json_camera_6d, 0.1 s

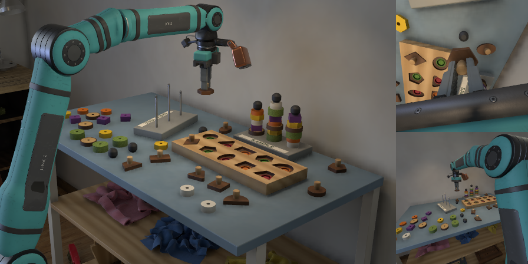R 26 -157 1909, -1 94 35, 39 -31 87, 17. Camera 1512, 1 -94 -34
{"arm": {"position": [0.026, -0.157, 1.909], "rotation": [-0.922, -0.146, 0.360, 0.388, -0.315, 0.866], "gripper": 0.017}}

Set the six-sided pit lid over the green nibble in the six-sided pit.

{"arm": {"position": [0.057, -0.124, 1.859], "rotation": [-0.938, -0.132, 0.322, 0.348, -0.320, 0.881], "gripper": 0.011}}
